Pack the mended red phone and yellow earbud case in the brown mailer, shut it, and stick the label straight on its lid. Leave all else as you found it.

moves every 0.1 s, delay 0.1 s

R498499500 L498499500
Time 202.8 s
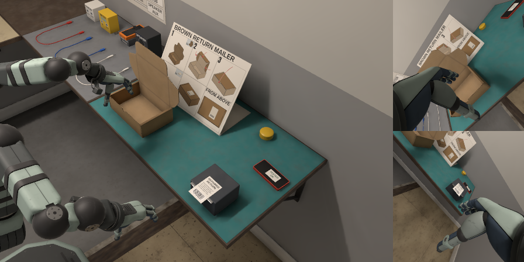C546 R465705369501600500576499565081t513490603i518589604m503590605r489590602e397645384 L439697484499600500424499436081t513510603i518411604m503411605r489410602e353658463

R498498500 L498498500
R499494500e501495500 L498495500e501496500
R499489500e502490500 L498490500e501490501
R498485500e502485501 L498485500e501486501
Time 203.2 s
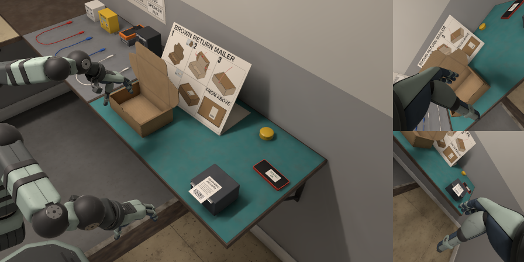C546 R465702369501600500576500565081t513490603i518589604m503590605r489590602e397642384 L439694484499600500424499436081t513510603i518411604m503411605r489410602e353656463

R498481500e501482501 L498481500e502483500
R499476500e500480500 L498477500e502481498
R499473500e499479498 L498473500e503482496
R498476500e500480499 L498475500e503482497
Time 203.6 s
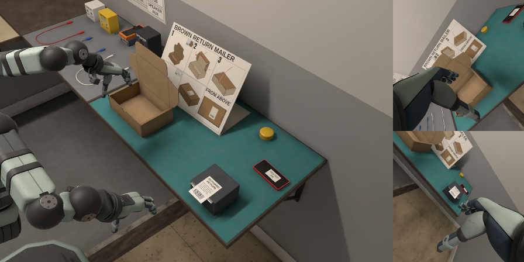C546 R465692369501600500576500565081t513490603i518589604m503590605r489590602e396633384 L439684484499600500424499436081t513510603i518411604m503411605r489410602e353647462

R498479500e501480500 L499479500e502481499
R498480501e501480501 L499481500e501481500
R498479501e501480500 L498480500e501481500
R498478500e501480500 L498479500e501481500
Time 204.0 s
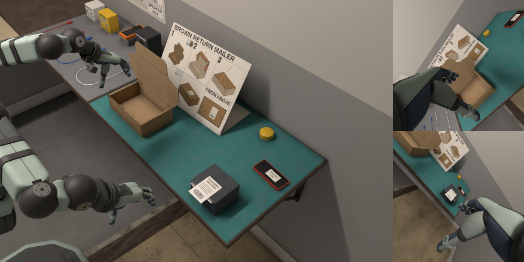C546 R465683369501600500576500565081t513490603i518589604m503590605r489590602e396624384 L439675484499600500424499436081t513510603i518411604m503411605r489410602e353638462

R498477500e501480500 L498478500e502481500
R499479500e502480500 L498479500e502481500
R499479500e502480500 L498479500e501481500
R498480500e502480500 L498480501e501481501
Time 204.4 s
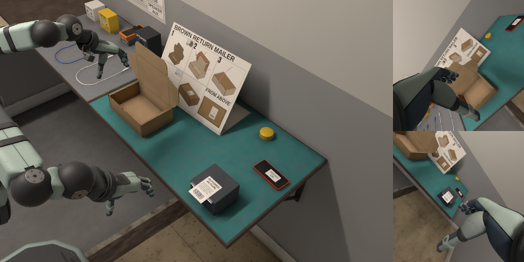C546 R465674369501600500576500565081t513490603i518589604m503590605r489590602e396615384 L439666484499600500424499436081t513510603i518411604m503411605r489410602e354629462

R498480500e501480500 L498480500e501481500
R498479500e501480500 L498479500e501481499
R498478500e501480500 L498479500e502481499
R498478500e502480500 L498479500e502481500
